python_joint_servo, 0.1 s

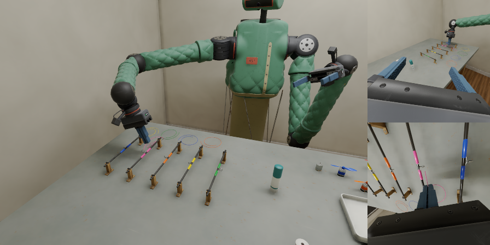R joints 78 63 -80 87 103 -81 -152, 826 -474 863, 0 35 -94, -11 -93 -34, 1. L joints 23 1 8 141 56 -95 144, 627 136 1073, 62 -76 -21, -77 -54 -34, 110. Torso joints 583. Camera 1506 -152 1304, -87 -21 -44, -22 97 -2
right.servo_j([1.361, 1.098, -1.399, 1.514, 1.798, -1.406, -2.654])
right.gripper.move(0.001)
left.servo_j([0.407, 0.014, 0.138, 2.452, 0.975, -1.650, 2.518])
left.gripper.move(0.110)
torso.move(0.583)

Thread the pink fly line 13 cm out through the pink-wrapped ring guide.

right.servo_j([1.364, 1.094, -1.397, 1.508, 1.798, -1.411, -2.654])
right.gripper.move(0.004)
